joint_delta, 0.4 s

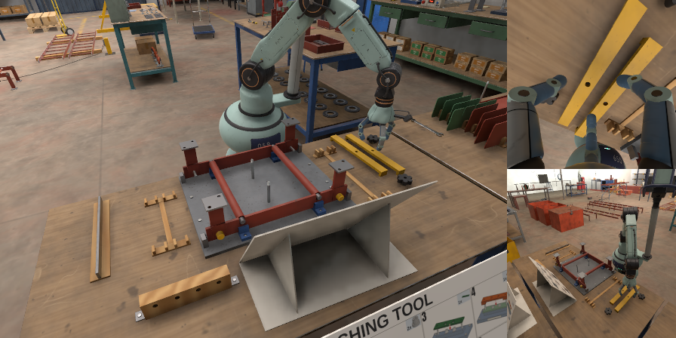R joints -39 30 101 -5 42 130, 377 326 76, 0 3 -100, 5 -100 -3, 84, tips 0 -50 147, 43 25 147, -43 25 146. Torso joints 279. Base. Camera 1142 -460 676, -76 28 -58, 37 93 -4

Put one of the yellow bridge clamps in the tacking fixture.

R498510501498489504501t500499500i500500500m500500500 B500500500
